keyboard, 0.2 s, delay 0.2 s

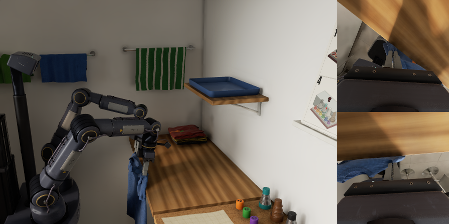R -116 661 1315, -16 99 -4, 23 0 -97, 2. L -175 662 1568, -11 99 -2, 73 7 -68, 3. Base. Camera 729, 0 27 96, 100 1 0

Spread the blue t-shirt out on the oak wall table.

R> d22 f5 w5 i1 l2 x1 L> d21 f4 w5 e1 l2 x2
